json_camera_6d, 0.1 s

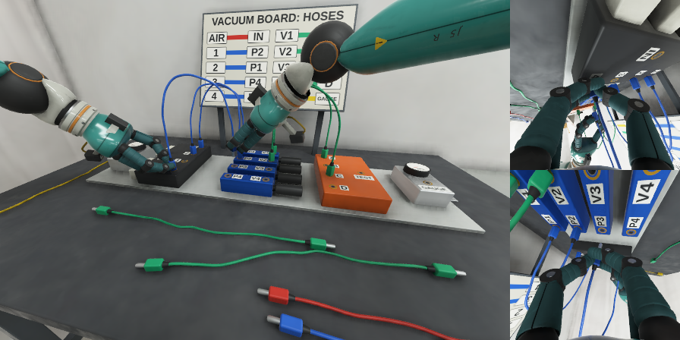R -38 -61 411, -59 42 69, -34 65 -68, 0, tips 0 -8 144, 12 -2 143, -12 13 147. L -204 -16 418, 65 46 61, -14 -72 68, 0, tips 0 7 143, 12 5 142, -12 -13 146. Base. Head 0 29. Camera 248, 0 -88 -48
{"right": {"position": [-0.038, -0.061, 0.411], "rotation": [0.736, 0.632, 0.244, -0.336, 0.653, -0.679], "gripper": 0.000, "thumb": [0.000, -0.008, 0.144], "index": [0.012, -0.002, 0.143], "middle": [-0.012, 0.013, 0.147]}, "left": {"position": [-0.204, -0.016, 0.418], "rotation": [-0.752, 0.523, 0.402, -0.135, -0.719, 0.682], "gripper": 0.000, "thumb": [0.000, 0.007, 0.143], "index": [0.012, 0.005, 0.142], "middle": [-0.012, -0.013, 0.146]}, "base": [0.000, 0.000, 0.000], "head": [0.001, 0.500]}

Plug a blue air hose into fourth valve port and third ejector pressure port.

{"right": {"position": [-0.038, -0.062, 0.412], "rotation": [0.736, 0.632, 0.244, -0.335, 0.653, -0.679], "gripper": 0.000, "thumb": [0.000, 0.001, 0.140], "index": [0.012, -0.005, 0.140], "middle": [-0.012, -0.003, 0.140]}, "left": {"position": [-0.204, -0.005, 0.422], "rotation": [-0.759, 0.519, 0.394, -0.130, -0.714, 0.688], "gripper": 0.000, "thumb": [0.000, -0.020, 0.125], "index": [0.012, 0.019, 0.132], "middle": [-0.012, 0.015, 0.133]}, "base": [0.000, 0.000, 0.000], "head": [0.001, 0.500]}
